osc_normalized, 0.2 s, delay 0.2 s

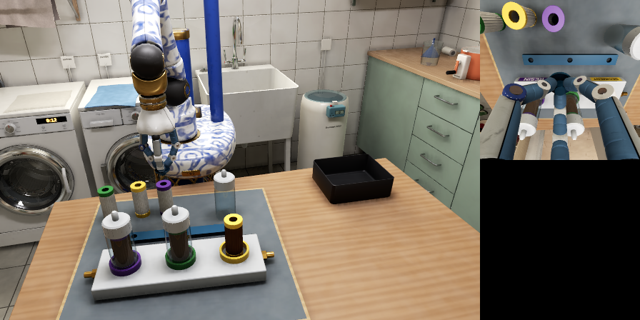R 465 -25 1076, 1 0 -100, 51 86 1, 10, tips 0 -13 146, 11 7 146, -11 6 146. Base. Camera 1278 70 1507, -88 11 -47, 13 99 -2

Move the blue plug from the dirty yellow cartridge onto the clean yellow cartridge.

[-0.185, -0.183, -0.063, 0.000, 0.000, 0.000, 1.00, 0.000, 0.000, 0.000, 0.000, 0.000, 0.000, 0.000, 0.000, 0.000, 0.000, 0.000, 0.000]
